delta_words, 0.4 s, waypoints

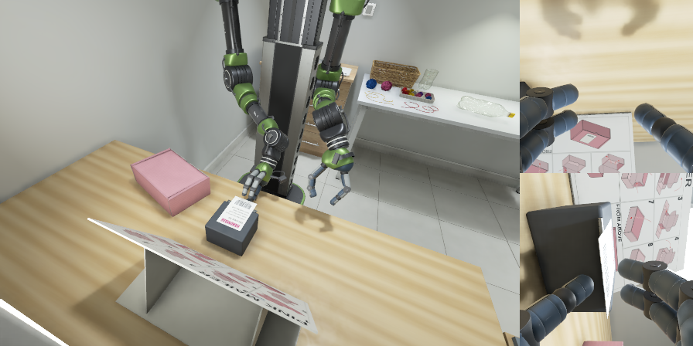R 3 540 526, -41 10 -91, -4 -99 -10, 20, tips 0 -19 146, 12 18 147, -12 18 147. L 227 492 498, -26 83 -49, 84 -6 -54, 45, tips 0 31 145, 12 -30 147, -12 -30 147. Base. Camera 619, 5 64 77, 100 -7 0

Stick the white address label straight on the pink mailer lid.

R left 4 down 1 near 10 tipaway 0 close 8t500504500i500495500m500496500 L right 0 open 1t500500500i500500500m500500500 B500500500
